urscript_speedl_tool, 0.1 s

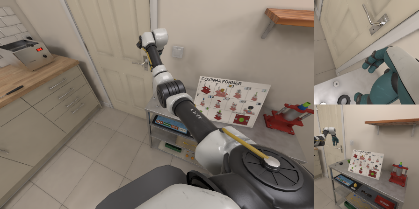R -25 401 684, 3 99 -13, -29 13 95, 50, tips 15 14 124, 24 79 125, 6 79 125, -10 40 66, -21 39 60. Base. Head -27 48. Camera 698, 0 75 67, 100 0 0

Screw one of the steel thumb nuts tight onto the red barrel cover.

speedl(in_tool([0.000, -0.030, 0.104, -0.07, -0.02, 0.00]), a=5)
rq_move(122)
set_thumb([0.000, 0.000, 0.000])
set_index([0.000, 0.000, 0.000])
set_middle([0.000, 0.000, 0.000])
set_ring([0.000, 0.000, 0.000])
set_little([0.000, 0.000, 0.000])
set_base([0.000, 0.000, 0.00])
set_head([0.00, 0.00])
